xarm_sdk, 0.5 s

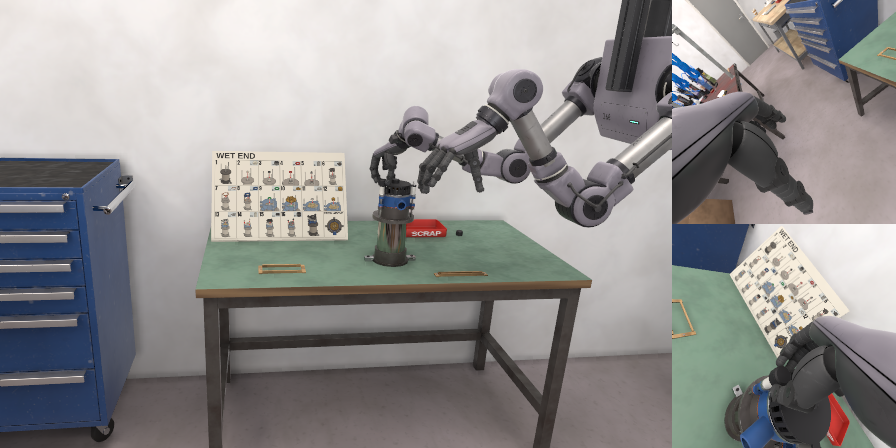R 634 -315 286, 0 0 -100, 60 -80 0, 24, tips 13 27 123, 22 66 125, 5 67 125, -12 42 56, -28 40 51. L 590 285 412, 0 0 -100, -100 0 0, 96, tips 15 12 123, 26 -105 124, 5 -106 125, -16 -106 122, -40 -102 103. Base. Camera 900 1314 653, -7 -95 -30, -100 6 4
right.set_servo_cartesian([633.7, -314.7, 286.2, -179.9, 0.2, 37.2])
right.set_gripper_position(217)
right.move_thumb(13.4, 26.9, 123.4)
right.move_index(22.2, 66.2, 124.5)
right.move_middle(5.0, 66.5, 125.2)
right.move_ring(-11.7, 41.9, 56.1)
right.move_little(-27.7, 39.8, 50.7)
left.set_servo_cartesian([589.6, 285.3, 412.3, 179.9, -0.1, -90.0])
left.set_gripper_position(850)
left.move_thumb(15.0, 12.0, 123.1)
left.move_index(25.9, -105.5, 124.4)
left.move_middle(5.0, -106.2, 125.3)
left.move_ring(-16.1, -106.3, 121.7)
left.move_little(-39.7, -102.0, 103.2)
base.move(0.0, 0.0, 0.0)

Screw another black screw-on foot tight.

right.set_servo_cartesian([632.4, -315.5, 285.9, -180.1, 0.1, 97.0])
right.set_gripper_position(232)
right.move_thumb(14.4, 26.0, 124.4)
right.move_index(22.2, 67.1, 125.6)
right.move_middle(5.0, 67.6, 125.2)
right.move_ring(-11.6, 40.6, 60.7)
right.move_little(-27.6, 38.6, 55.2)
left.set_servo_cartesian([589.8, 285.1, 412.4, 180.0, 0.0, -90.0])
left.move_index(25.9, -105.4, 124.4)
